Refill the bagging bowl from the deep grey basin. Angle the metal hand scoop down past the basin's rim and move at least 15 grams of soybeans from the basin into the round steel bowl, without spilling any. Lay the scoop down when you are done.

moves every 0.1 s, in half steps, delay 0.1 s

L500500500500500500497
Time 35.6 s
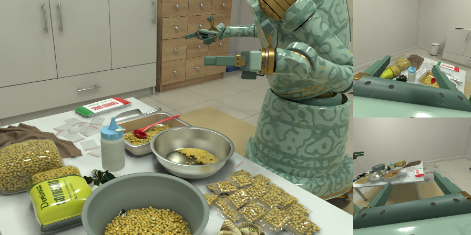C523 R530581682433507426426498567110e627562687 L526554463402508517518523596110e638569492

L493492500505502504500
R500498500 L482480497508504509500
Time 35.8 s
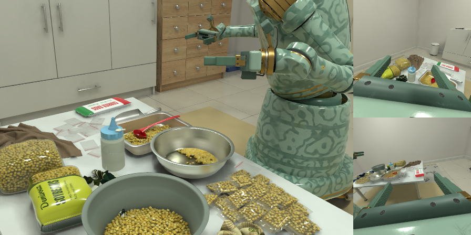C523 R530581682433507426426498567110e627562687 L526553463402506517518522596107e638569492

L469470495515506514500
L459462497520508518495
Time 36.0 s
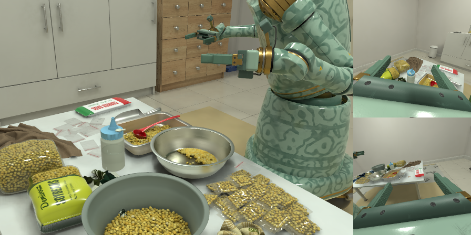C523 R530581682433507426426498567110e627562687 L522550463402501520519518596107e635571488

L449462500526510517500
L442462504531514517497
